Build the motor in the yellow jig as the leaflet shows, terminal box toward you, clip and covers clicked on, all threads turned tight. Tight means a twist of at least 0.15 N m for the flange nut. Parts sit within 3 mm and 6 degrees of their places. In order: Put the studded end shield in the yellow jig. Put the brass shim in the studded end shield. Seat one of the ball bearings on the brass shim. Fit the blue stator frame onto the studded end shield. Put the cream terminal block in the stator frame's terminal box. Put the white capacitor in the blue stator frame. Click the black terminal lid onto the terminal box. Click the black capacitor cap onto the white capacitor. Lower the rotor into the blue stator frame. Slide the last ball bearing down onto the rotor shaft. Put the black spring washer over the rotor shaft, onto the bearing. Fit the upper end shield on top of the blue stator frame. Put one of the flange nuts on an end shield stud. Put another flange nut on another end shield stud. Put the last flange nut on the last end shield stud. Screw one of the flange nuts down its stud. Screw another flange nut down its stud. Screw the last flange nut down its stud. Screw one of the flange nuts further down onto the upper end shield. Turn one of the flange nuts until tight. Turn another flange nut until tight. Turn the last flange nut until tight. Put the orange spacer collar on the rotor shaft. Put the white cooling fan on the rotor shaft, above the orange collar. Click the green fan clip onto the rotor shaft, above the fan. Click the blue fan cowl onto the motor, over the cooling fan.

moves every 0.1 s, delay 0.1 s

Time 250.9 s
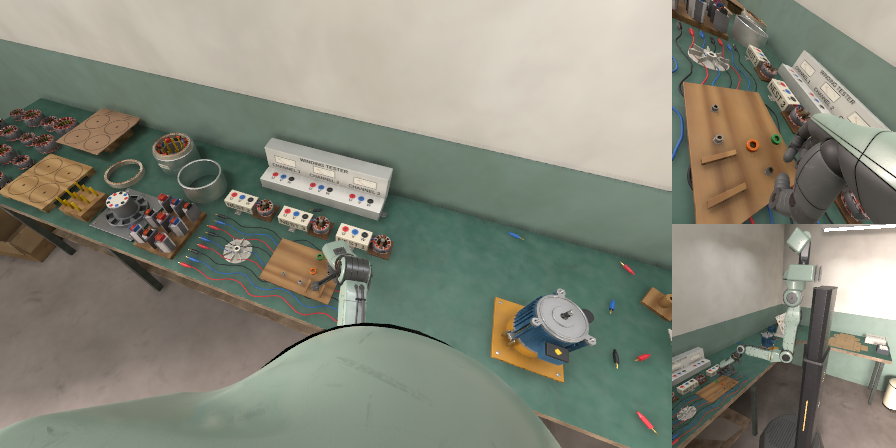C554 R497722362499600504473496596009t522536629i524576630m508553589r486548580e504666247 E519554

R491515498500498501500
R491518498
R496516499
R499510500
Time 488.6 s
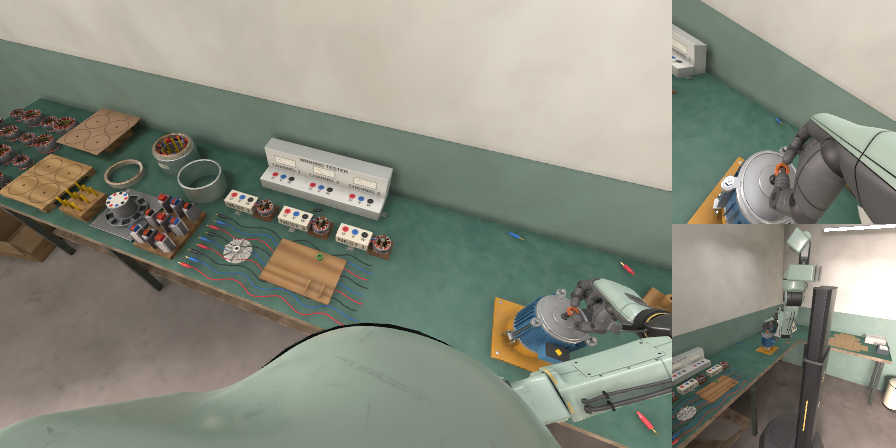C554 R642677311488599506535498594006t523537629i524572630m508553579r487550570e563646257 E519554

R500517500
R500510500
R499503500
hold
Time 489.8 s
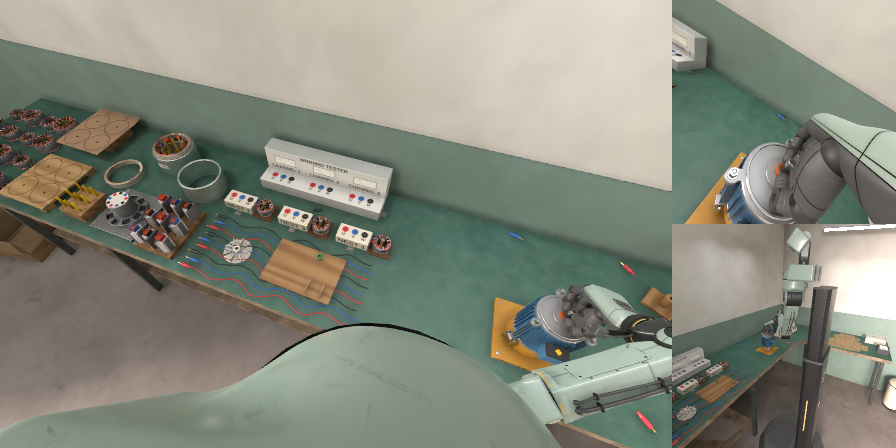C554 R642684311488599506535498594008t523536629i524573630m508553579r487550570e561647257 E519554

R500483500m500500507r500499507
R500479499m500500506r500499505
R501478499r500499504
R505479498t500501500
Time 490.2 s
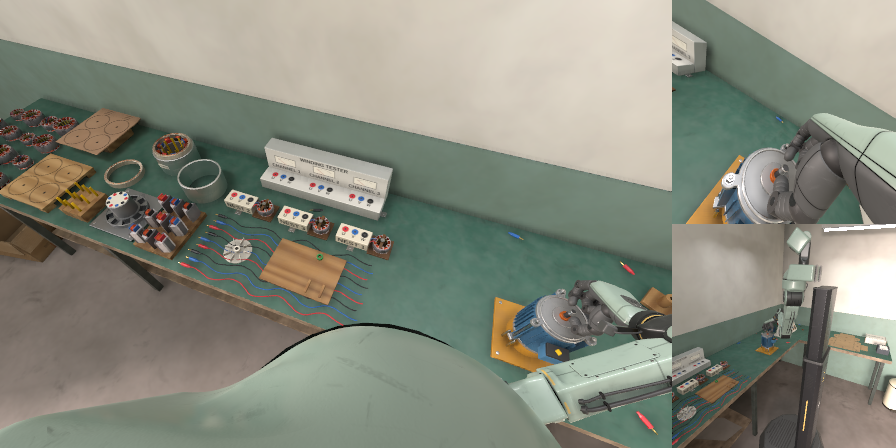C554 R642678310489599506535498594014t523532629i523580630m508552587r487549577e562646257 E519554

R509482497m500500501
R507489497
hold
hold
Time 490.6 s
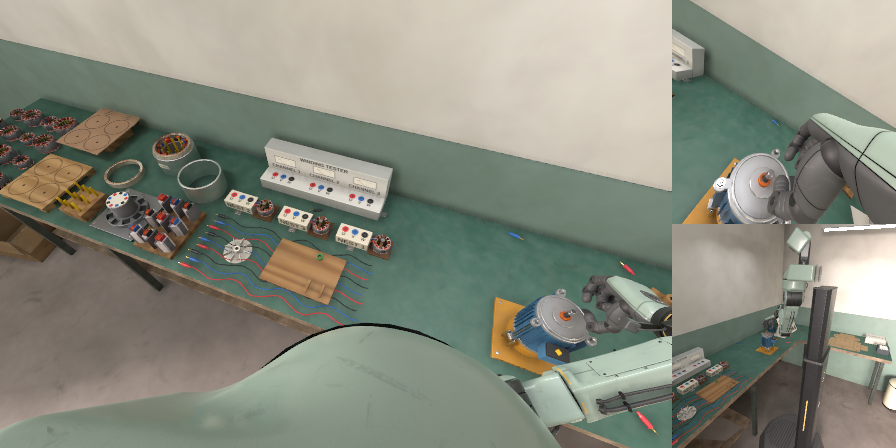C554 R645670309489599506535498594014t523533629i523580630m508552589r487548580e566643257 E519554

hold
R500500501
R499499501t500498500i500502500
R491493503t500494500i500505500
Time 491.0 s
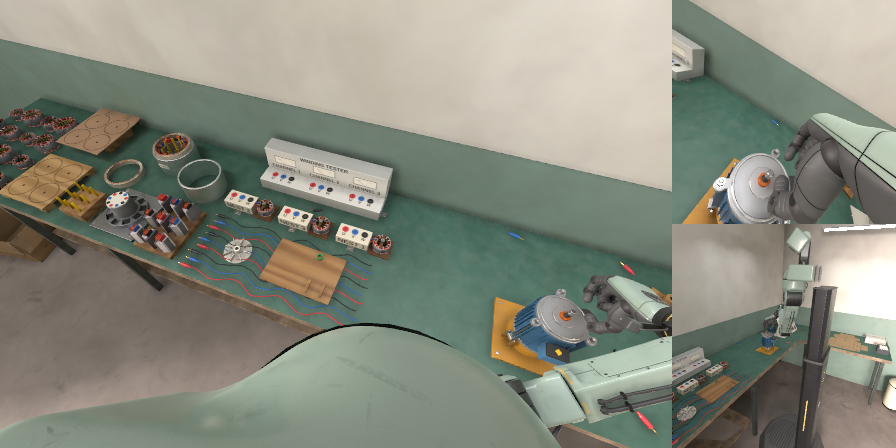C554 R645670309488599506535498594014t523533629i523580630m508552589r487548580e567643257 E519554

R479488506500499500500t500491501i499508500
R461490513500498499500t499490503i498510503
R446496518500497499500
R438500521500497500500
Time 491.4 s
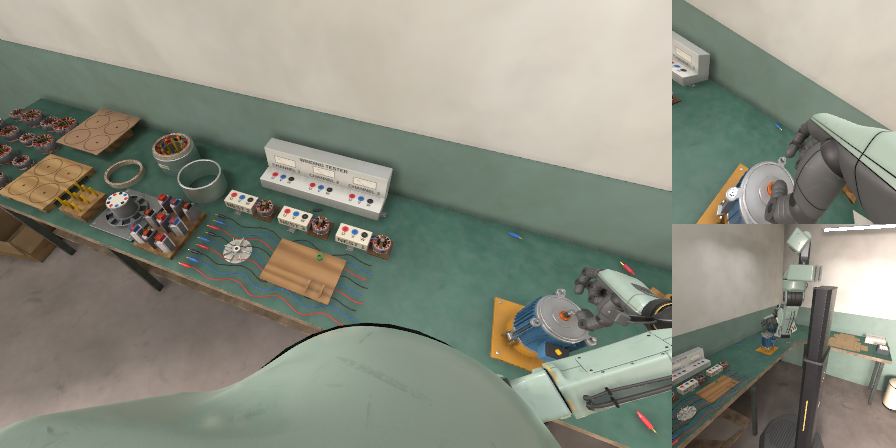C554 R635667312489599506534498594026t522524630i522588631m508552589r487548580e560647258 E519554

R437500521500496500500
R437501521500496500500
R437501521500497500500
R437501520500496500500
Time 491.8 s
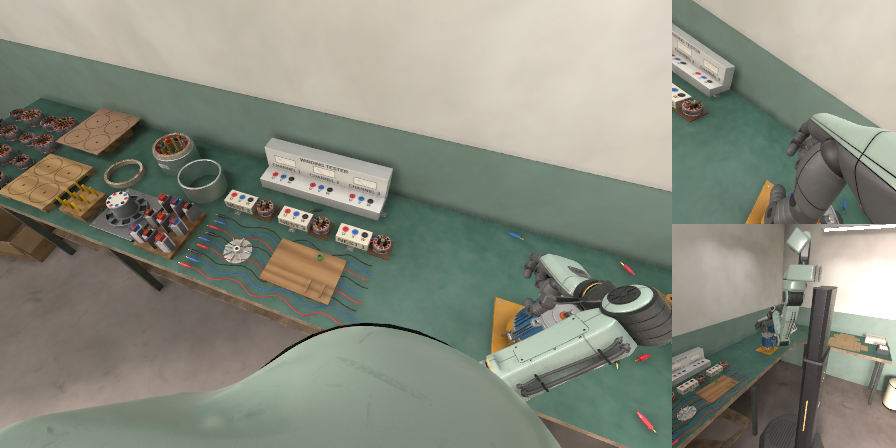C554 R609666321491599505529498596031t522521631i521592633m508552589r487548580e543656259 E519554

R437500520500496500500
R437500521500496500500
R437500521500496500500
R438500521500497500500
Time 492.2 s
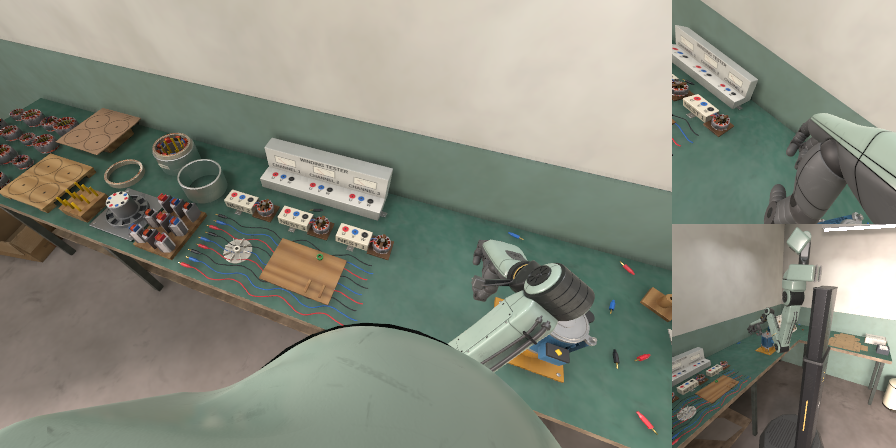C554 R581666330492600504524498597031t522521631i521592633m508552589r487548580e526662258 E519554

R438501521500497500500
R439500520500496500500
R440500519500496500500
R442500519501497500500
